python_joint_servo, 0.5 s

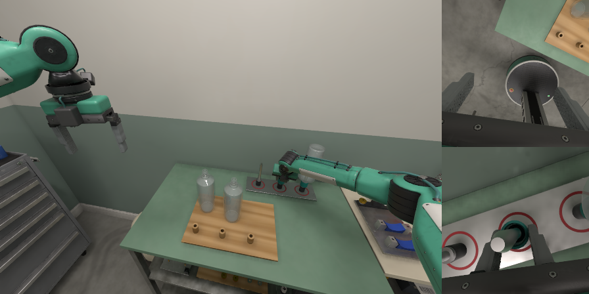R joints 78 39 -99 68 63 -56 -115, 791 -366 77, 42 -17 -89, -40 -92 -2, 35. L joints 117 53 -88 106 113 -107 57, 514 274 479, 0 0 -100, 0 -100 0, 110. Torso joints 674. Base. Camera 145 -5 705, 84 -5 -54, -6 -100 0
right.servo_j([1.366, 0.684, -1.729, 1.181, 1.093, -0.983, -2.014])
right.gripper.move(0.035)
left.servo_j([2.043, 0.920, -1.542, 1.842, 1.966, -1.874, 0.987])
left.gripper.move(0.110)
torso.move(0.674)
base.move(0.000, 0.000, 0.000)

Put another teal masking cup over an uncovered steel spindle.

right.servo_j([1.366, 0.683, -1.729, 1.180, 1.095, -0.984, -2.015])
right.gripper.move(0.054)
